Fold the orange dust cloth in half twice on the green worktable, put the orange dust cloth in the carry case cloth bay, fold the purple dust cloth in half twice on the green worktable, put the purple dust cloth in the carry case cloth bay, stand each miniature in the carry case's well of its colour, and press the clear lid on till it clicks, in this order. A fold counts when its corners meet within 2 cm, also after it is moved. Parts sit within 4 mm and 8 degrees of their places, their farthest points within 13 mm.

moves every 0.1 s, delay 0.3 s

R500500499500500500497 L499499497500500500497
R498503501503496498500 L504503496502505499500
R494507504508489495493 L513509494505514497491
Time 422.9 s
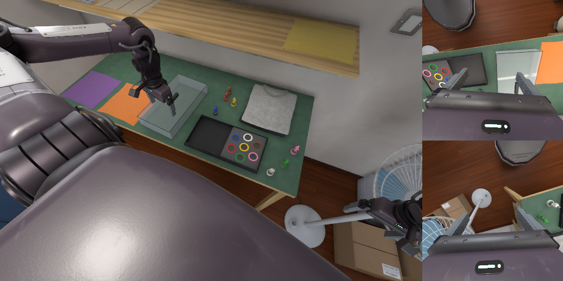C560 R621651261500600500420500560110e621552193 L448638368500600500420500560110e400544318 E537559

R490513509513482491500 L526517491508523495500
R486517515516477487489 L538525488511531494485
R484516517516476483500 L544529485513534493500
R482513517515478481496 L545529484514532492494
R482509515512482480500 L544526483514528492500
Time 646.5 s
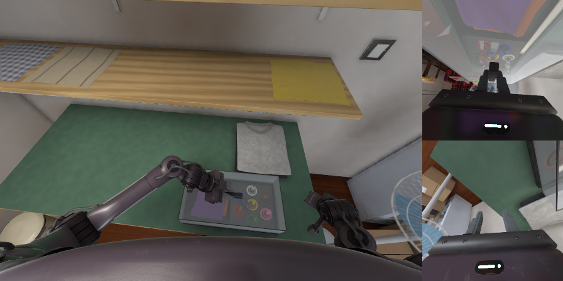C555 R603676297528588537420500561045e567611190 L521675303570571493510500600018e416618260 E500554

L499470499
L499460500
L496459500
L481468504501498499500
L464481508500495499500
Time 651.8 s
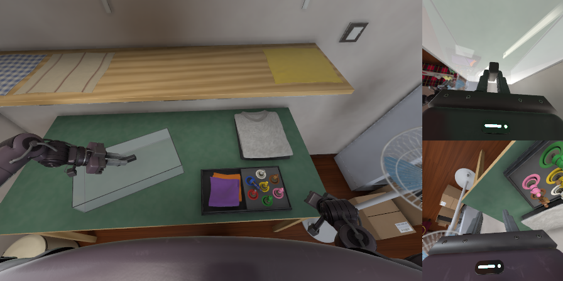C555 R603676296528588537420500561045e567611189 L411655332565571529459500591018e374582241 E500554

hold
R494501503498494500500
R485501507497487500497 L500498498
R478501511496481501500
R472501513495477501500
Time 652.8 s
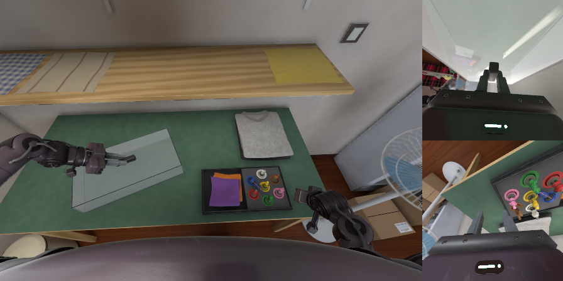C555 R589676304512592537403504523042e570616198 L411655332565571529459501591018e374582242 E500554

R471502514496475501500
R471502515496475501500
R470502515496474500495
R470505515496474500500
R471508514496476501500
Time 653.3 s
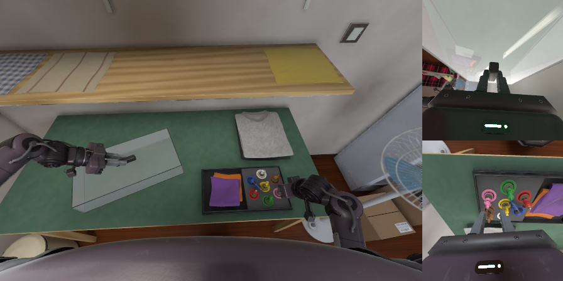C555 R573677312495595531403504475033e570623214 L411655332565571529459501591018e374581241 E500554

R476509511497480501500
R483508508498485501500
R492504503499492501500
R498500500500498500497
R501499499501500500497
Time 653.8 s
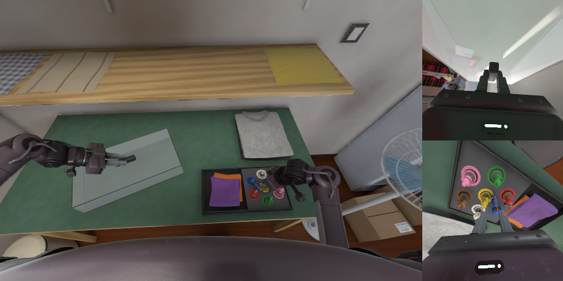C555 R558681319484597521421501438028e570625229 L411655332565571529459501591018e374581241 E500554

R501500499500500500497
R501500499500501500497
hold
R501500499500500501500
hold
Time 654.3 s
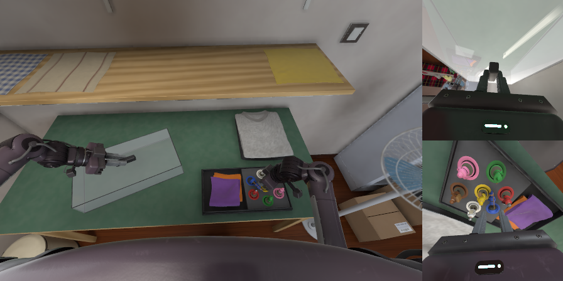C555 R556682321483597519426500432025e570626232 L411655332565571529459500591018e374581241 E500554

hold
R501499498
hold
hold
hold
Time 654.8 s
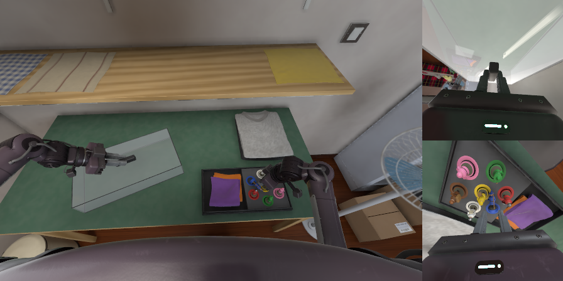C555 R556682321482597519426499433025e570625232 L411655332565571529459501591018e374581241 E500554

R500507501500502499497
R498515503499503499500
R497522503499502499500
R497525505
R497526504
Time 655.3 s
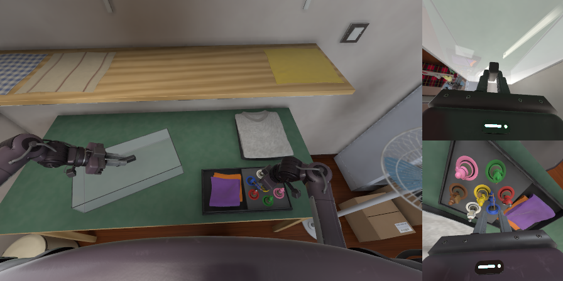C555 R555685322484597518424499435025e571625232 L411655332565571529459501591018e374581241 E500554

R497523504
R498518502
R499513501
R500507500
hold
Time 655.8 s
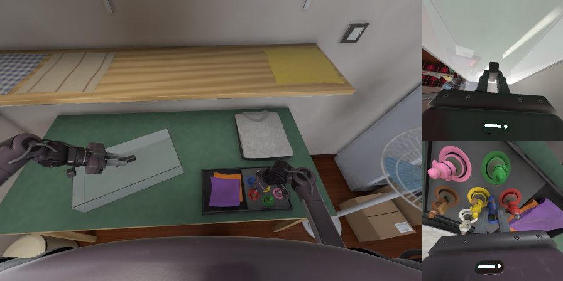C555 R553698324485597518424500435022e576624233 L411655332565571529459501591018e374581241 E500554

hold
R500499499500500500497
R500500499500500500496
hold
hold
hold
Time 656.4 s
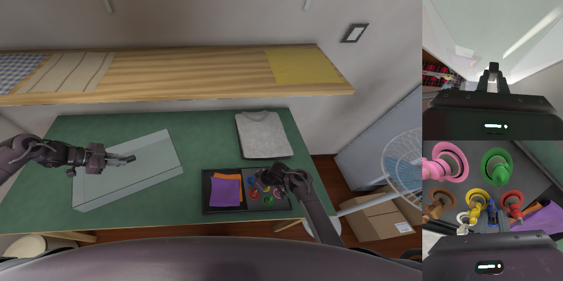C555 R553700325485597518424500435022e577624233 L411655332565571529459501591018e374581241 E500554

R501499499500500501497
hold
hold
hold
hold
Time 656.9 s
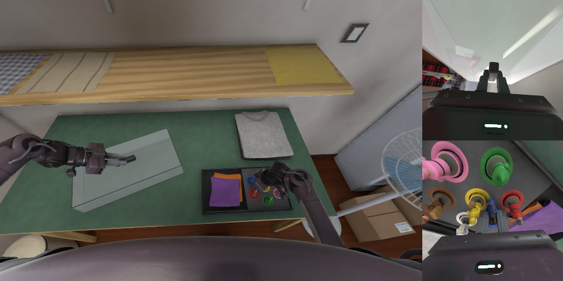C555 R553700324484597518424499435018e576624233 L411655332565571529459501591018e374581241 E500554

hold
R500489501
R496478503
R489472508500498498500
R484471512500496495500
R488481510500491492500
R497493504499486490500
R502499500499485488500
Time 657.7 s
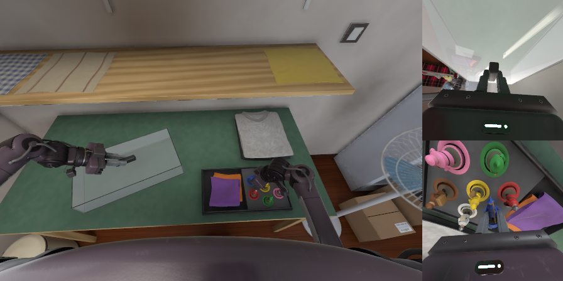C555 R549691328486597518425501434018e572625237 L411655332565571529459500591018e374581241 E500554

R503500500499485488500
R503500500499485488500
R503500500499485488500
R502501500498484488500
R502501500498485488500
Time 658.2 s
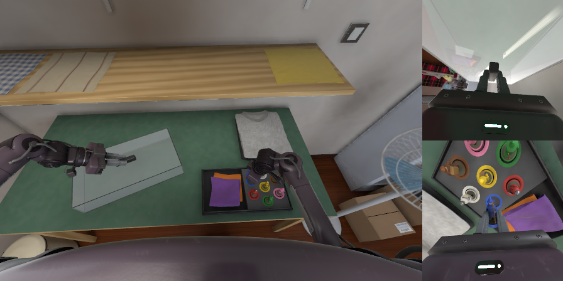C555 R547688330500599515444512418018e575624243 L411655332565571529459501591018e374581241 E500554

R503500500499485488500
R503500500499485489500
R503500500499485488500
R502500500499485488500
R503500500499485488500
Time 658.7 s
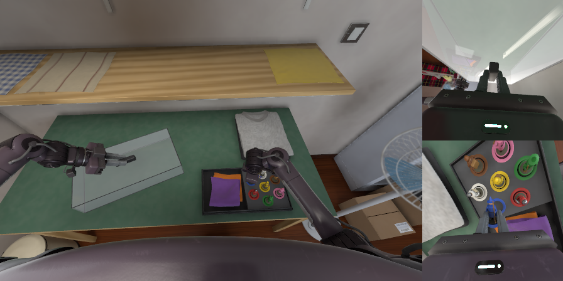C555 R548688330519597515474520405018e581621251 L411655332565571529459501591018e374581241 E500554

R502501500499484488500
R502501500499484488500
R502500500499485489500
R503500500499485489500
R503500500498485488500
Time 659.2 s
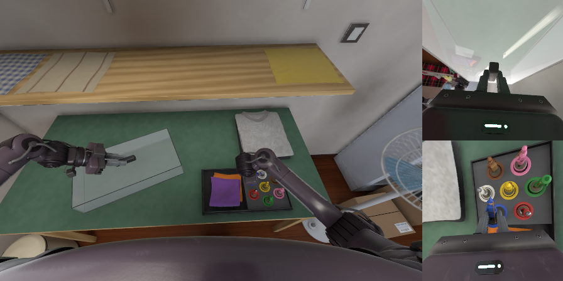C555 R549689331538590522511519403018e586615261 L411655332565571529459501591018e374581241 E500554

R503500500498485488500
R502500499499485488500
R502501499500485488500
R502502500500486488500
R503504499502488487500
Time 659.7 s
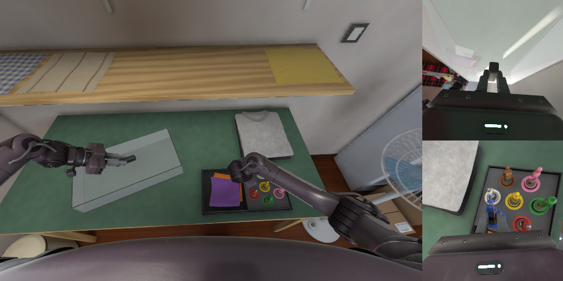C555 R550690331549581533543510410018e587610270 L411655332565571529459501591018e374581241 E500554

R502507498505490486500
R502508498506493488500
R502507498506496491500
R501504498504498496500
hold
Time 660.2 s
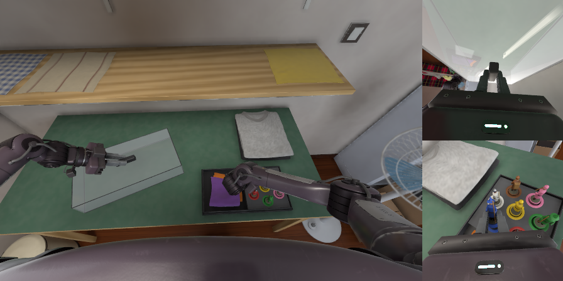C555 R551692331558567547563501422018e584606278 L411655332565571529459501591018e374581241 E500554

R502499499500500500500
hold
hold
hold
hold
